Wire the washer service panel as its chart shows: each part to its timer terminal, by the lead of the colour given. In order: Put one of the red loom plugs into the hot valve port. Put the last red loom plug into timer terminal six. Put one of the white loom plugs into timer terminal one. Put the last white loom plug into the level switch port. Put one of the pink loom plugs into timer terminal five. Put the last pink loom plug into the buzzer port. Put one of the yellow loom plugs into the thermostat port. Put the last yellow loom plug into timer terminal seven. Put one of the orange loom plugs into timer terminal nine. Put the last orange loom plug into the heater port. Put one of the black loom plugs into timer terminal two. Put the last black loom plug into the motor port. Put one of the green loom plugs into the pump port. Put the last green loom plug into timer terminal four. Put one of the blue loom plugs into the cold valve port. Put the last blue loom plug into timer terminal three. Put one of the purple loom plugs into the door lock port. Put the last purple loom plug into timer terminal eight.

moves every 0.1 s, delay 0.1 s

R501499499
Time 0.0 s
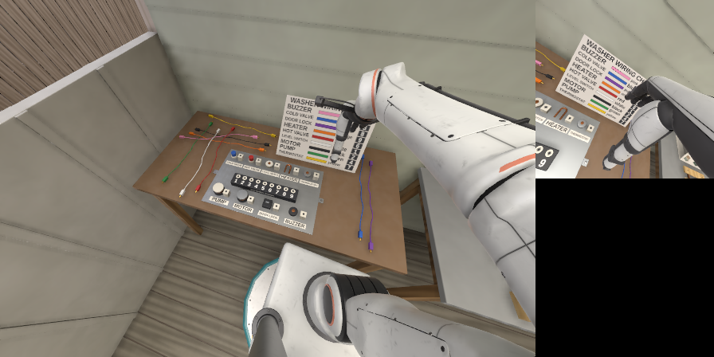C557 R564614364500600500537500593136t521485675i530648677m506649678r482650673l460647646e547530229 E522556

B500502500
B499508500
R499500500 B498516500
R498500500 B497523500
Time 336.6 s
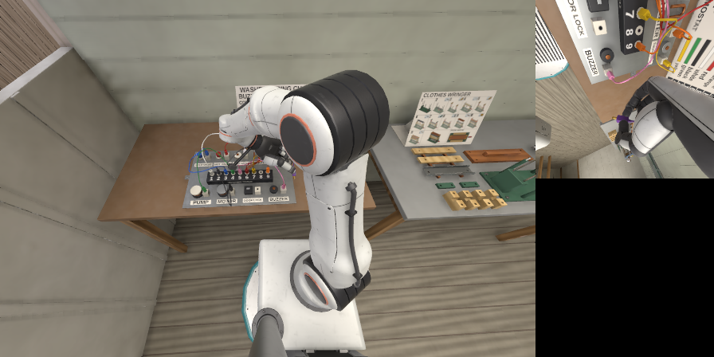C557 R527644351586527458511572568000t525550654i526580657m509564589r486561580l469559572e519537291 E500556

R470503498527495501500
R470506497527495503500
R468510498526494505500
R467515497525493507500
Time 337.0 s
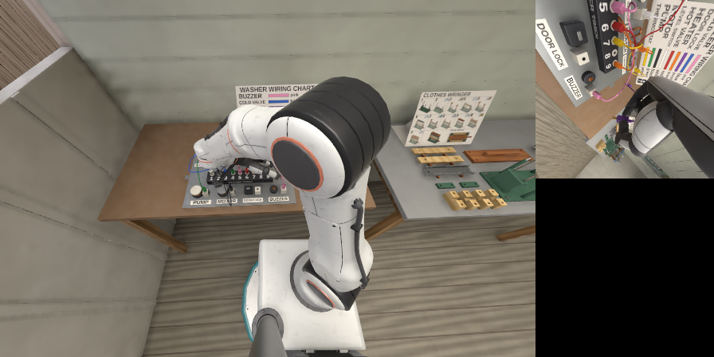C557 R513646352589541479504538592000t525550654i526580657m509564589r486561580l469559572e516535283 E500556

R464522497524492509500
R464528498523491510500
R471533499516493508500
R482535499508496506500
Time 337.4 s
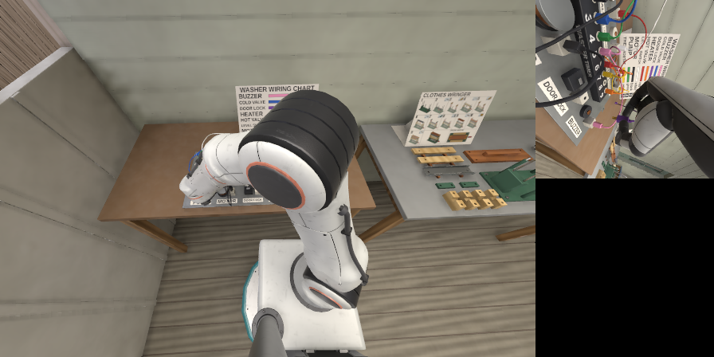C557 R499654352585553505491505599000t525550654i526580657m509564589r486561580l469559572e508537280 E500556

R492533500503498503500
R499526501501500500500
R501514500
Rt504527485i506474483
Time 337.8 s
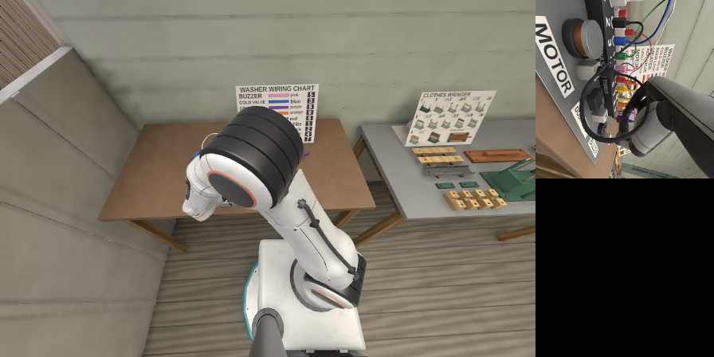C557 R491670353581556516486492599000t525550654i526580657m509564589r486561580l469559572e496544284 E500556

hold
Rt503524488i505477486m500500499r499501499l500501499
Rt502520491i504480489m500501497r499501497l500501498
Rt501516493i503484492l500501498
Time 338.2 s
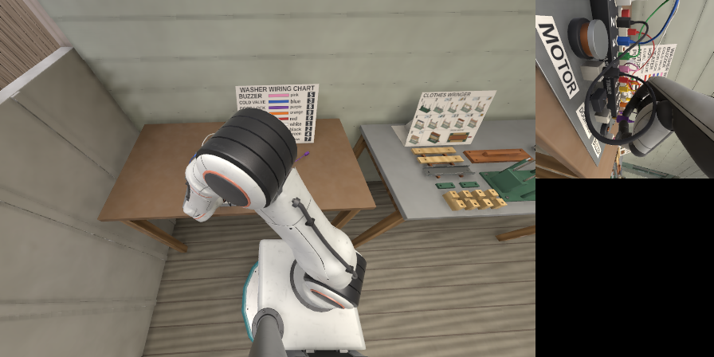C557 R491671353581556516486493599000t525550654i526580657m509564589r486561579l469559572e496544284 E500556

R502499500t502514494i503486493r500501499
R502499501t502514494m500500501l500500501
hold
Rm500499502r500500501l501499501
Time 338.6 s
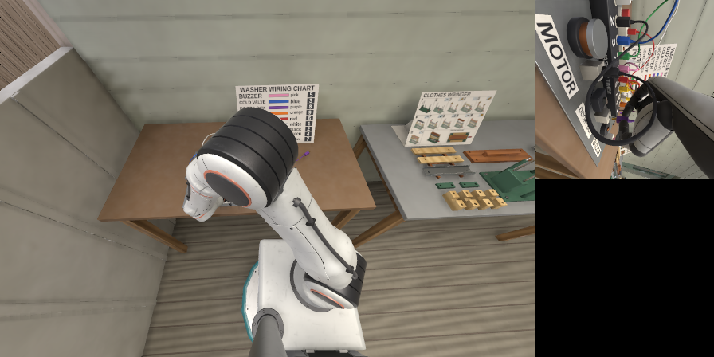C557 R492671353581557516486493599001t524550655i527579658m509565586r485562577l468560570e496544284 E500556

hold
hold
R501501499505500502500
R501503499509500503500
R501504499506500502500t502515493i501484491
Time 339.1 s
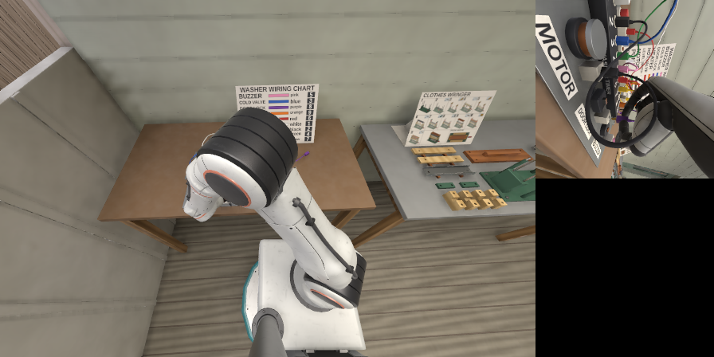C557 R492671353581557516486492599000t524550655i528579658m509564588r486562579l468559572e495545284 E500556

R501504499502500500500t502518491i502482489r500499500l501500501
R501504499t503518492i504482490l501500500
R501505500t502514494i503486492
R501503500r500501500
